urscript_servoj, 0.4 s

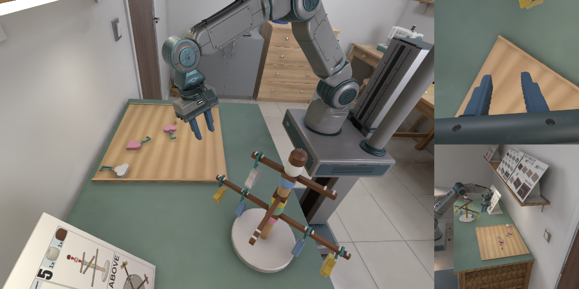R joints -9 40 20 76 -6 81 82, 560 214 221, -28 -1 -96, 78 58 -23, 36. Torso joints 544. Base. Camera 587 721 597, -10 -76 -64, -99 6 8
servoj([-0.1537, 0.7037, 0.3531, 1.3191, -0.1106, 1.4114, 1.4392])
rq_move(171)
set_torso([0.544])
set_base([0.000, 0.000, 0.0000])

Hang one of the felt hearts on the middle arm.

servoj([-0.3177, 0.7481, 0.0716, 1.4254, -0.4950, 1.1839, 1.7336])
set_base([0.000, 0.000, -0.0003])
